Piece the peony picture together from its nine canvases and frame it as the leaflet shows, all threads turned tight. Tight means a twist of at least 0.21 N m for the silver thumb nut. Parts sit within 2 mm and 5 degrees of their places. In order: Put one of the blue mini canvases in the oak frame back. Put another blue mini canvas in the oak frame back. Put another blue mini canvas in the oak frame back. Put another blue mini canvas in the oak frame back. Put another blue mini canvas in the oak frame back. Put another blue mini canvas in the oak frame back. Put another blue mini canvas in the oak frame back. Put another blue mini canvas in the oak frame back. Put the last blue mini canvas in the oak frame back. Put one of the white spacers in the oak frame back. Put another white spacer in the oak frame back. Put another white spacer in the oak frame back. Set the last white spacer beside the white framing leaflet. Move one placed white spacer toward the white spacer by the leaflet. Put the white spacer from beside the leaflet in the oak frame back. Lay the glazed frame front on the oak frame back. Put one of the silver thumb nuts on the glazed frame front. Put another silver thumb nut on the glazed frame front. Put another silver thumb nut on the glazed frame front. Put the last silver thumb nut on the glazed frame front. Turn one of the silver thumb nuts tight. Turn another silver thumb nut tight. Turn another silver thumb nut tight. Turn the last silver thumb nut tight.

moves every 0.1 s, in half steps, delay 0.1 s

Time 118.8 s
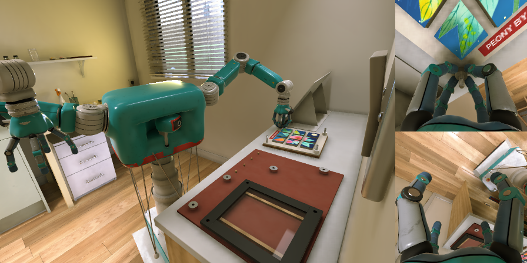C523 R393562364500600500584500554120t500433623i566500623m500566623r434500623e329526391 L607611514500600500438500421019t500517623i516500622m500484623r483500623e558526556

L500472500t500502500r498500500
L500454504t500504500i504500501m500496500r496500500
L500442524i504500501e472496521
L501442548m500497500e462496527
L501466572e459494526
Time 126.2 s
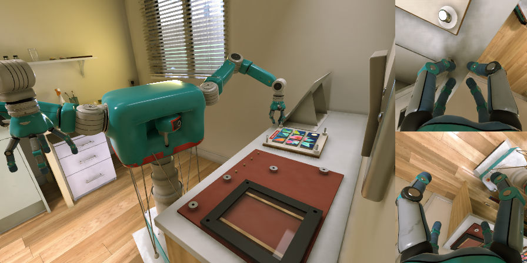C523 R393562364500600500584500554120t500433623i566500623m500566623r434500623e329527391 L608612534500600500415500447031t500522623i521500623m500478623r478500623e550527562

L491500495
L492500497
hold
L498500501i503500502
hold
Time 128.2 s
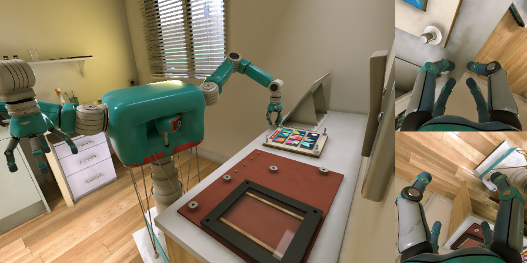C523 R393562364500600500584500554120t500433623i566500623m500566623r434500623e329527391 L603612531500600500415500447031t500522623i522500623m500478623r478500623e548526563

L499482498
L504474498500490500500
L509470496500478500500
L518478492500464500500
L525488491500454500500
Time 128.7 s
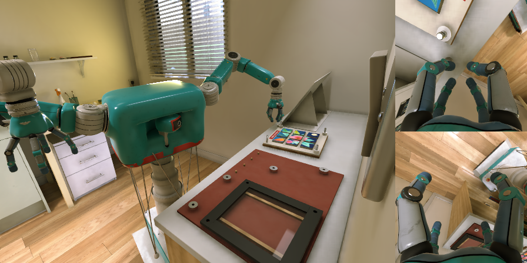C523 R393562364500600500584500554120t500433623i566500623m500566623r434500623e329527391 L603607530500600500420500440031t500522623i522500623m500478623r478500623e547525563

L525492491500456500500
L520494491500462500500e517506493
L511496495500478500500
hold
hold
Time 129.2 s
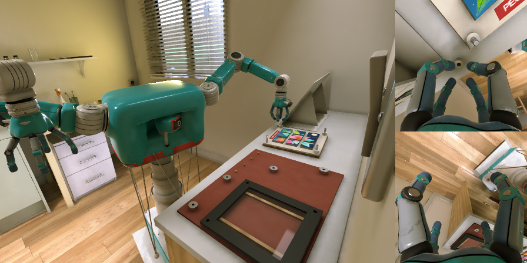C523 R393561364500600500584500554120t500433623i566500623m500566623r434500623e329526391 L609606528500600500445500416031t500522623i522500623m500478623r478500623e551525561

hold
L501508502500490500500
L502518504500480500500
L502524504499480498500
L502526504499484498500
L499526503500490500500
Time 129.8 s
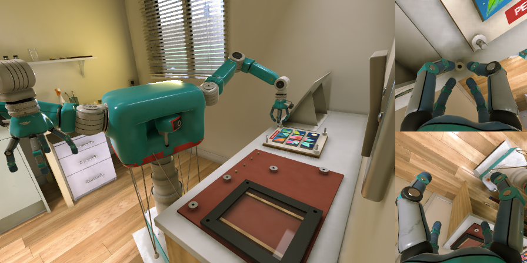C523 R393562364500600500584500554120t500433623i566500623m500566623r434500623e329526391 L609609528500600500455500411031t500522623i522500623m500478623r478500623e552525560

L500524500t500497500i496500500m500504500r503500500
L500518500t500496500m500505500r504500500
L500512500t500496500i495500500
Lt500496500i495500500m500505500r504500500
Lt500496500i495500500m500505500r504500500
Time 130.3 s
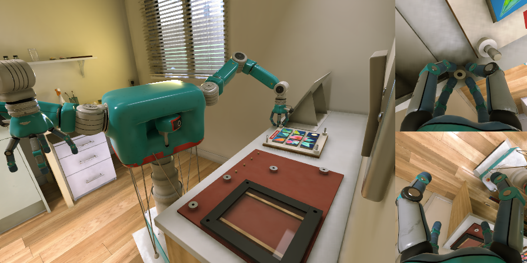C523 R393562364500600500584500554120t500433623i566500623m500566623r434500623e329526391 L609616528500600500459500409024t500519623i519500623m500481623r481500623e555526558

Lt500496500r504500500
Lt500498499i495500498m500505498r504500498
Lt500494497i490500495m500510495r510500496
Lt500490494i484500491m500516491r515500492
L500496500
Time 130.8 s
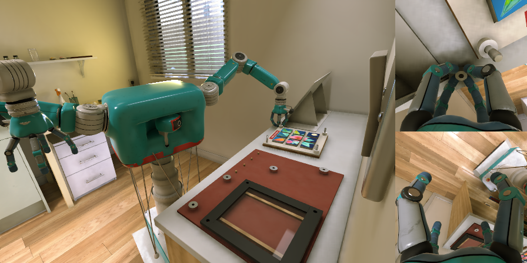C523 R393562364500600500584500554120t500433623i566500623m500566623r434500623e329526391 L609616528500600500459500409015t500515622i514500623m500486623r485500622e555526558

L500478500
L497456499t500491496i486500493
L489434485498502501500
L479424468498504501500e476494515
L465438443500506500500e484496509
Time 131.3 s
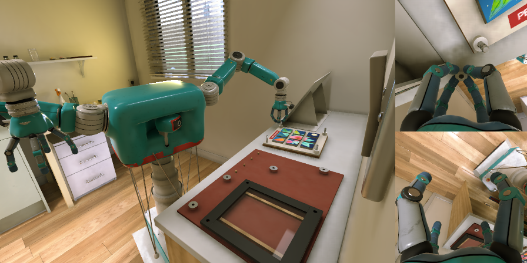C523 R393562364500600500584500554120t500433623i566500623m500566623r434500623e329526391 L608607527500600500458500409014t500514622i513500622m500487622r486500622e552524560

L453460422500508500500e497496499
L446480410501510502500e513500490
L442492407501512502500e522504486
L442498407498512501500e531506480
L445498408498510501500e539510474
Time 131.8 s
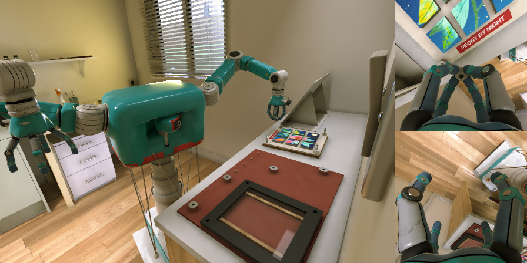C523 R393562364500600500584500554120t500433623i566500623m500566623r434500623e329526391 L596598506500600500451500413014t500514622i513500622m500487622r486500622e552524559

L444498406498510501500
L443498409498510501500
L446500415500510500500
L451502423500510500500
L466504443498508501500
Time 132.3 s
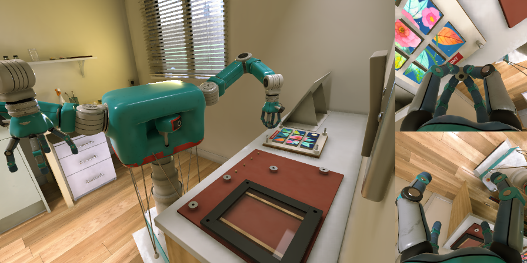C523 R393562364500600500584500554120t500433623i566500623m500566623r434500623e329526391 L582598484500600500443500418014t500514622i513500622m500487622r486500622e565528549

L477506462
L486502482
L496500495
hold
hold
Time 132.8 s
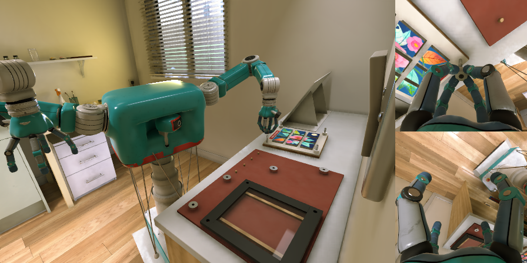C523 R393562364500600500584500554120t500433623i566500623m500566623r434500623e329526391 L575599472500600500439500420014t500514622i513500622m500487622r486500622e571530542

hold
L501506502
L503516503
L502516504
L500512500
hold
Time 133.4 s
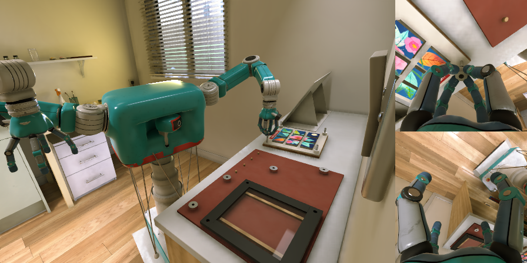C523 R393562364500600500584500554120t500433623i566500623m500566623r434500623e329526391 L575602472500600500439500420014t500514622i513500622m500487622r486500622e572531542

L500500500
L501498502500502500500
hold
hold
R523504497502512499500 L498514501500498500500
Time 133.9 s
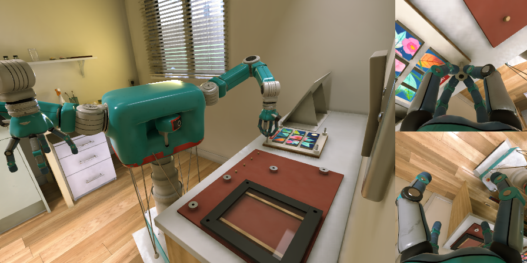C523 R393562364500600500584500554120t500433623i566500623m500566623r434500623e329526391 L575603472500600500439500421014t500514622i513500622m500487622r486500622e572531542

R551510493504526498500 L498530501t500491495m500513493
R581518487505540496500 L500534500
R600522485507550495500 L500530500t500493496i490501495m500510495r510501495
R610526483509556496500 L500518500t500498499i496500499m500504499r504500499
R614526481509558496500 Lt500501500i501500500m500499500r499500500
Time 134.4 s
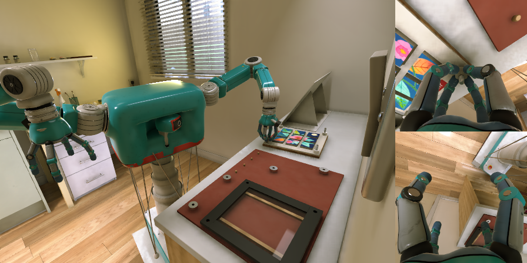C523 R410566362503600503596496529120t500433623i566500623m500566623r434500623e340530374 L575610472500600500439500420014t500514622i513500622m500487622r486500622e573533540

R615526483510558498500 Lt500502500i502500500m500498500r498500500
R615526483512560497500e596522441 Lt500503500i503500500m500497500r497500500
R617526482512560497500e597516453 L499494503t500503500
R617526482511558500500e599518461 L499488503t500502500r498500500
R617526482513558499500e598518470 L500468500t500502500i503500500m500497500r498500500
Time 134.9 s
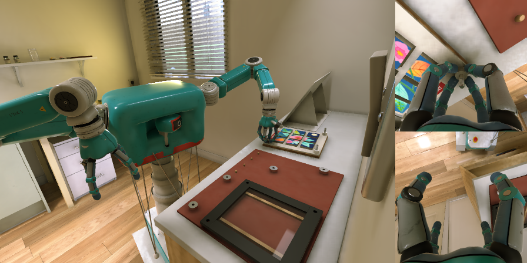C523 R442574356509599511596494473120t500433623i566500623m500566623r434500623e368538354 L575611472500600500439500420020t500517622i516500623m500484623r483500622e574533540

R615526483513558501500 L498446496500498500500t500504500i505500500m500495500r495500500
R614526481513558501500 L492422482498496501500t500513500i514500500m500486500r487500500
R616526480514558503500 L487414460498492501500t500520501i521500501m500479501r479500501
R616526480516558502500 L478436424497484503500t500525501i526500501m500474501r474500501
R616526480516558502500 L469468398498478505500t500527500i529500500m500471500r471500500
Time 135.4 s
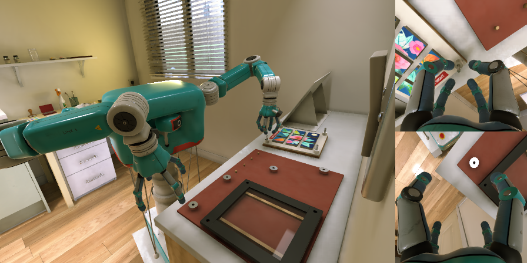C523 R474582350515597518568503427120t500433623i566500623m500566623r434500623e397543349 L574595468500600499442499418044t500530623i528500623m500472623r472500623e573531539

R616528480517558504500 L464486387498476505500t500527500i529500500m500471500r471500500e551526386
R614530481518556505500 L462494383496476506500t500521499i523500499m500477499r477500499e539522383
R604536483515552504500 L462496383495476504500t500512500e526522380
R589542485513544505500 L463498385495476504500t500505500e515520384
R560544487510530502500 L463498385496476506500t500502500
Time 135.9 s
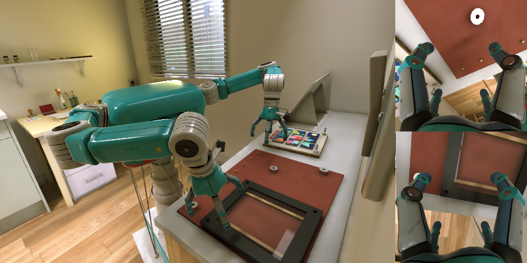C523 R503590346520595524526518405120t500433623i566500623m500566623r434500623e427548355 L566591440496600496460495409113t500564623i563500624m500437624r437500624e585538509

R530540494504516500500 L463498385496476506500
R509522496502508499500 L461498384496476506500
R502504499 L463496385496476506500
L464498387496476506500
L464504387496476506500
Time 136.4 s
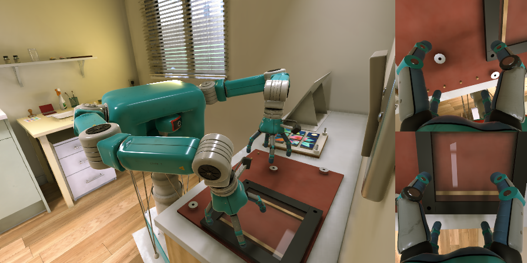C523 R515600343523594525506525403120t500433623i566500623m500566623r434500623e437553361 L555591404491599492484490402120t500567623i566500623m500434623r433500623e582542477

L465518395498478505500
L471530408497482503500
L482538443496488502500
L491538475498494501500
L498524494498498501500
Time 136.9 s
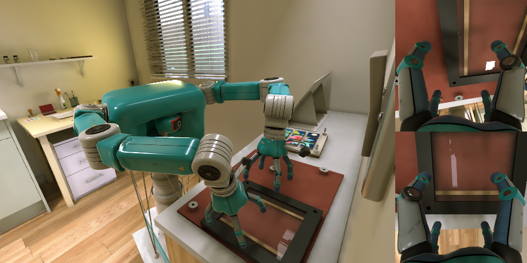C523 R515600343523594525506525403120t500433623i566500623m500566623r434500623e437553361 L546598378488599488503489401120t500567623i566500623m500433623r433500623e570548454

hold
hold
L501496502
hold
hold
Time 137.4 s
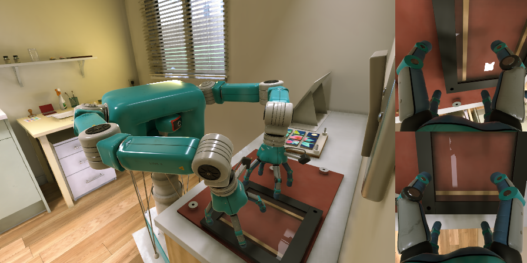C523 R515600343523594525506525403120t500433623i566500623m500566623r434500623e437553361 L546601377488599488504488401120t500567623i566500623m500433623r433500623e570550454

R497506499 L498506501
R499516498 L498516501
R499522498 L499522498
R497522499498498501500 L500522500
R497522499 L500522500
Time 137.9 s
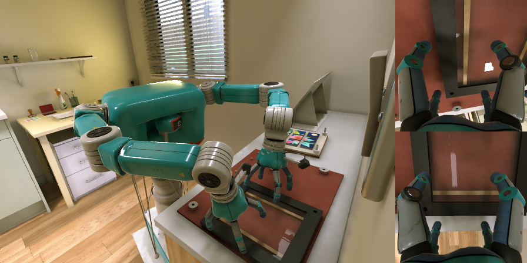C523 R515604343523594525506525403120t500433623i566500623m500566623r434500623e437555361 L546605377488599488504488401120t500567623i566500623m500433623r433500623e570551453

R498522501 L500522500502500499500
R498518501 L500518500
R501512502 L498512501
R504504505 L496506500
R506500508 L491500495
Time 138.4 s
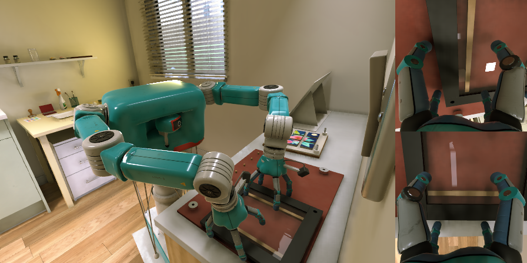C523 R515609343523594525507524403120t500433623i566500623m500566623r434500623e438558361 L546611377488599489504489401120t500567623i566500623m500433623r433500623e570554453

R507498510 L490496491
R507496512 L490496491
R508496514 L489496490
R511496515 L486496489
R511496515m500497501r503500501 L487494490i496500501m500504501
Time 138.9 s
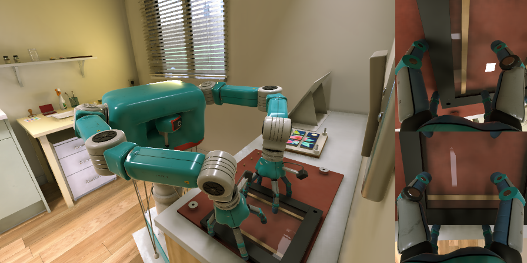C523 R516610344522594524506523403123t500433623i566500623m500569622r431500623e439558362 L545611375489599489504490401123t500567623i570500622m500430622r433500623e568555451

Rm500495502 L489494494
Rm500493502r507500502 Li493500502m500507502
Rm500492502r508500502 Li492500502m500508502
R508492514m500491503r509500503 L489492494496502502500i491500503m500509503
R508484514503496497500m500490503r510500503 L489482494496504502500i490500503m500510503
R509472516503494497500m500489503r511500503 L486470493496506502500i489500503m500510503
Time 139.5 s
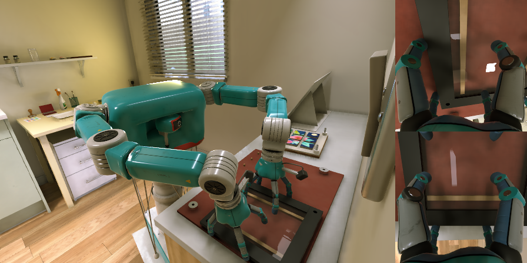C523 R517609344522595524506523403125t500433623i566500623m500572622r429500622e440558363 L545611374489599489504490401125t500567623i571500622m500429622r433500623e567555450

R509458516503494497500m500488503r511500503e507474506 L486458493i488500503m500511503
R510450518m500486503r512500503 L488448492i487500503m500511503
R510446518m500485504 L489444494i486500504m500511503
R510448518m500484504r513500503 L487446495i485500504m500512503
R510452518m500483504 L486452493i484500504
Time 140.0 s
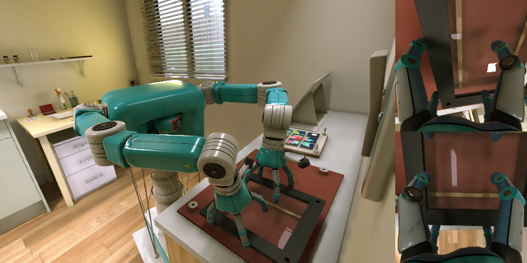C523 R517599344522595524507523403125t500433623i566500623m500572621r430500622e440552363 L545601374489599489503490401123t500567623i571500622m500430622r433500623e567550450

R508462518m500482504r513500503 L486460493i483500504m500513503
R510476518m500481504r514500503 L486472493i482500504
R510488518m500480505 Li482500504m500514503
Rm500480505r515500504 Li481500504m500514503
R510494518m500479505 Li480500504m500515503
Rm500478505r516500504
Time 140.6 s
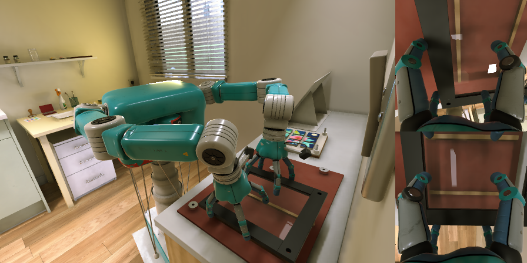C523 R516593344522595524507523403124t500433623i566500623m500571621r431500622e441548364 L545595375489599489503490401123t500567623i571500622m500431622r433500623e567546450

Rm500477505 Li479500504m500516503 B494500500
Li478500504m500516504 B483500500
Rm500476504r517500503 B471500500
Li477500504m500516504 B460500500
Rm500475504 Lm500517504 B452500500
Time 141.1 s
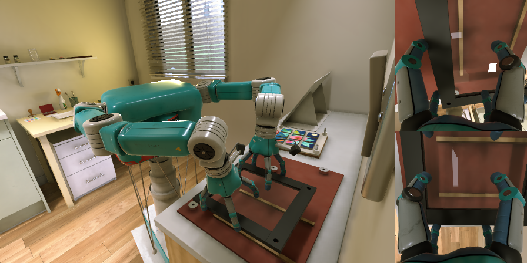C523 R512593350521595524507523403124t500433623i566500623m500570622r431500623e436548370 L541595380489599490503490401122t500567623i570500622m500431623r433500623e563546456

Rm500474504r518500503 Li476500504 B445500500
R509494520503496497500 Li475500504 B439500500
Rm500473504 Lm500518503 B436500500
Rr518500503 Li474500504 B437500500
Rm500472504 B440500500
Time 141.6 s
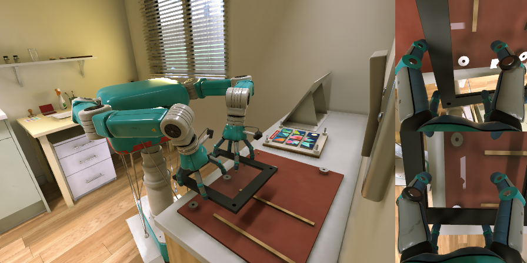C523 R493593379522595523507522403123t500433623i566500623m500570622r432500623e419548395 L522595410489599489503490401122t500567623i569500622m500432623r433500623e546546482

Li474500504m500518503 B445500500
Rm500472504 Li474500504m500519503 B453500500
R512496519m500471504r518500504 Li473500504 B462500500
B473500501
Rm500471504r519500504 B485500501
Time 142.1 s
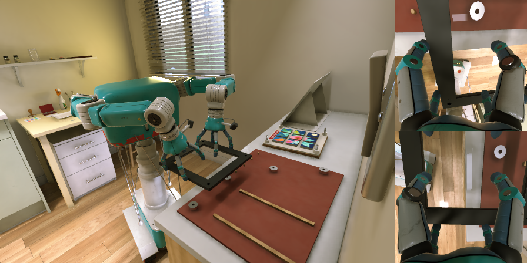C523 R479593400522595523507522403122t500433623i566500623m500569623r432500623e404548418 L508595431490599489503490401121t500567623i568500623m500433623r433500623e531546505

Rm500471504 Li473500504 B497500503
Rm500470503r519500503 B507500511
B516500524
R515494524 Li473500503 B524501536
Rm500470503 L486492492 B531503545
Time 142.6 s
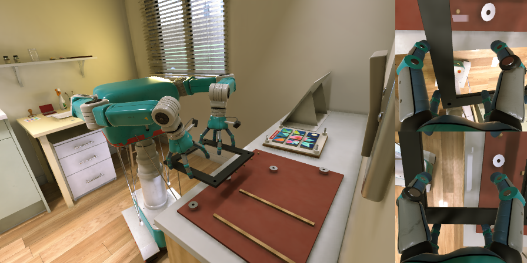C523 R487593401520595524512523403121t500433623i566500623m500568623r433500623e408548418 L514595434490599489509490401120t500567623i567500623m500433623r433500623e531546510

B537505550
R513496523 L486494489i473500503 B543507552
Rm500470503 B547509551
B550511551
B551514552
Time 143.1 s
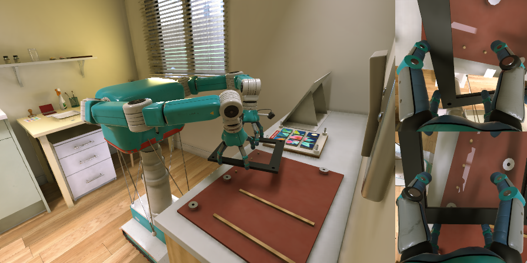C523 R532593408513595529536523410121t500433623i566500623m500567623r433500623e449548405 L550595447493599487534490407120t500567623i567500623m500433623r433500623e545546524

L489492487i472500503 B550516551
B548518548
Rm500469503 B546520543
Li472500502 B543522536
B538524528
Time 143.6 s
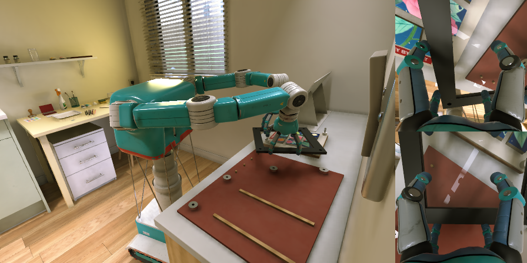C523 R574593423505595531558523421121t500433623i566500623m500567623r434500623e499548400 L582595466497599486556490418120t500567623i567500623m500433623r433500623e559546541

B532526519
L488488483m500518503 B526527508
L489488480 B519528497
R493494523 B511529486
L490490480
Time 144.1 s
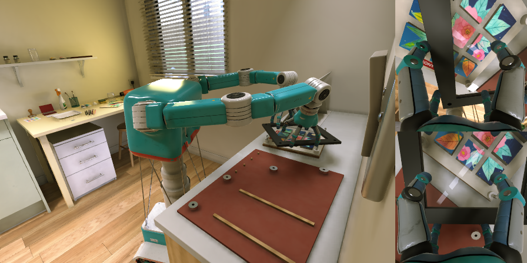C523 R597594436501595531568523430120t500433623i566500623m500567623r434500623e526548402 L599596479499599486568490427120t500567623i566500623m500434623r433500623e565546551

hold
Rr517500503
Lm500517503
Li474500503
hold
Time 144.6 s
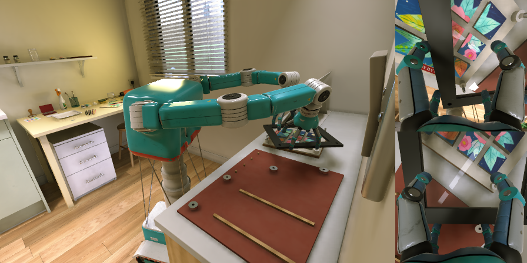C523 R595593431502595531566522428120t500433623i566500623m500567623r434500623e523548400 L598595474498599486565490425120t500567623i566500623m500434623r433500623e568546546

hold
R495496540506502500500 L502494494496512501500 B500500500
R496498555506510500500 L514494508496522501500m500517503
R494496575504520499500r517500503 L526494526494530498500
R499500581504528499500 L538500527494538500500
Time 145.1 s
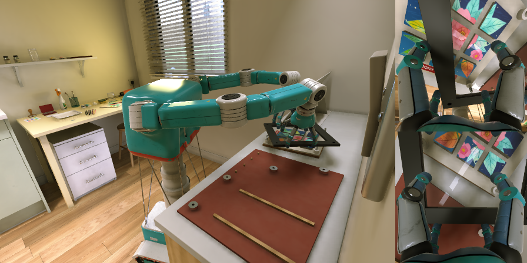C523 R594593436504595531560522423120t500433623i566500623m500567623r434500623e523549400 L600595479497599486559490419120t500567623i567500623m500434623r433500623e567547548

R499504593507536498500 L547502534496546501500
R498500605507540498500r516500503 L549498540496550499500m500516503
R501498604505536497500 L544498537496546501500
R504500592505530497500 L536502528496540501500
R505500574505522495500 L523502515496532501500
